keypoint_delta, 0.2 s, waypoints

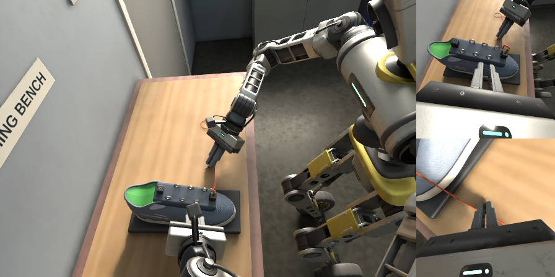R -83 712 460, -54 70 -46, -64 0 77, 5. L -111 585 234, -17 61 77, 94 33 -4, 12. Base. Camera 740, -10 78 61, 99 13 0

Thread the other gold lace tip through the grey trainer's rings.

R500495500497502506504502498 L499500502508501501499499502 B500500500
